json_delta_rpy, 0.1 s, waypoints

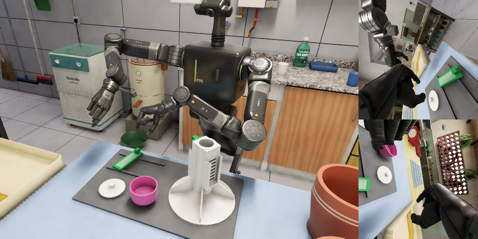R 544 -267 225, 53 -31 -79, 67 72 17, 20, tips 14 22 124, 16 71 125, 6 43 74, -10 40 66, -21 39 60. L 435 -106 183, 57 -6 -82, -22 95 -22, 17, tips 15 -25 124, 15 -69 126, 6 -44 74, -10 -40 66, -21 -39 60. Camera 1085 477 712, -74 -47 -48, -54 84 2

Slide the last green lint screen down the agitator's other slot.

{"right": {"position": {"x": 13.5, "y": -44.9, "z": -9.6}, "rotation": {"roll": -2.3, "pitch": 9.5, "yaw": -7.7}, "thumb": {"thumb_x": -0.7, "thumb_y": -0.1, "thumb_z": 0.1}, "index": {"index_x": -0.2, "index_y": -0.8, "index_z": -0.2}, "middle": {"middle_x": -0.1, "middle_y": 0.0, "middle_z": 0.0}, "ring": {"ring_x": -0.1, "ring_y": -0.1, "ring_z": 0.0}, "little": {"little_x": 0.4, "little_y": 0.1, "little_z": 0.1}}, "left": {"position": {"x": -42.4, "y": -56.7, "z": -71.0}, "rotation": {"roll": 10.6, "pitch": -3.5, "yaw": -11.0}, "thumb": {"thumb_x": -0.1, "thumb_y": 0.7, "thumb_z": 0.3}, "index": {"index_x": -0.2, "index_y": -0.3, "index_z": 0.2}, "middle": {"middle_x": 0.6, "middle_y": 0.0, "middle_z": -0.6}, "ring": {"ring_x": -0.1, "ring_y": 0.1, "ring_z": -0.9}, "little": {"little_x": -0.1, "little_y": 0.0, "little_z": 0.0}}}
